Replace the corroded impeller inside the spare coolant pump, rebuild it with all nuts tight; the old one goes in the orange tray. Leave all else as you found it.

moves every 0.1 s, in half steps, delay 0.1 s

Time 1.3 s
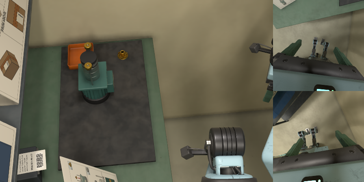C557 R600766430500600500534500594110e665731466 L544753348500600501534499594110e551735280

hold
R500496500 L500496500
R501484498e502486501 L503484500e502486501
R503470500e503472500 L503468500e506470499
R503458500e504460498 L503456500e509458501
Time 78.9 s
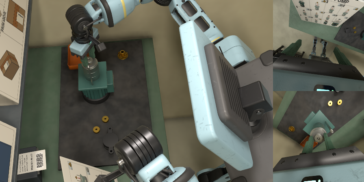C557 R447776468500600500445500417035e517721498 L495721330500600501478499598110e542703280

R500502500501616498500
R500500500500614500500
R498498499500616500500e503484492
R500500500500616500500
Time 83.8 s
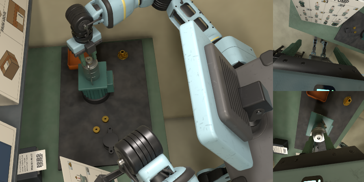C557 R447776467500600500585500552035e516728501 L495721330500600501478499598110e542703280

R500500500500616500500
R500500500500616500500e500494497
R500500500500616500500
R500500500500614500500
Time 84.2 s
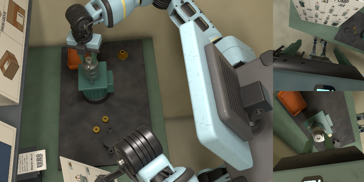C557 R447776467500600500595500468035e516727501 L495721330500600501478499598110e542703280

R500500500500616500500
R500500500501614498500e501492496
R500500500501614498500
R500500500502614501500
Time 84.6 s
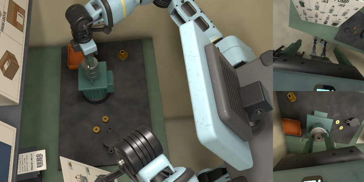C557 R447776467500600500537500407035e516724500 L495721330500600501478499598110e542703280

R500500500502614501500
R501500498500616500500e502490497
R500500500500616500500
R500500500500616500500
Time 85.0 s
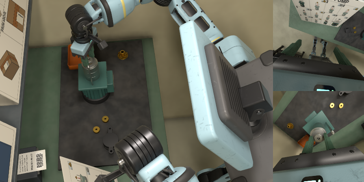C557 R447776467500600500445500417035e517721498 L495721330500600501478499598110e542703280

R500500500500614500500
R500500500501614498500e501486491
R500500500501614498500
R500500500502606501481
